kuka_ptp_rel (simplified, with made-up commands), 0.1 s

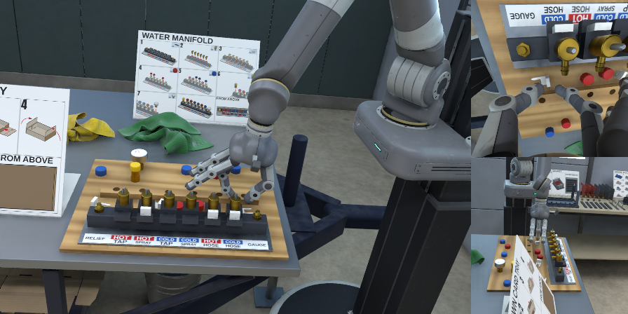R joints -31 28 -22 131 20 20 -5, 477 67 68, 12 -3 -99, 97 -20 12, 20, tips 0 -23 176, 30 124 157, 0 20 178, -30 125 157. Torso joints 837. Camera 699 988 707, -18 -85 -49, -98 15 10

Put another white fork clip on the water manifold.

PTP_REL {A1 1.03, A2 1.00, A3 1.21, A4 -0.04, A5 1.03, A6 -1.28, A7 -0.28}
GRIP(19.9)
